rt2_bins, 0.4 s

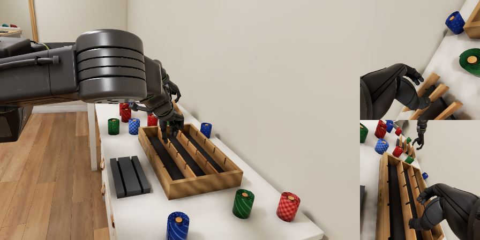R 526 -77 148, 13 -2 -99, 70 71 8, 42, tips 13 12 104, 19 66 105, 5 66 105, -9 33 56, -18 33 50. L 702 410 118, 4 26 -96, -99 15 0, 37, tips 12 -14 104, 20 -64 105, 5 -64 105, -8 -34 55, -18 -33 50. Base. Camera 273 -740 488, 37 86 -36, 93 -36 9

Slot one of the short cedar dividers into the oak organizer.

0 130 131 128 127 129 128 122 128 128 128 128 128 128 128 128 128 128 128 128 128 128 128 130 131 125 127 129 128 137 128 128 128 128 128 128 128 128 128 128 128 128 128 128 128 174 185 128
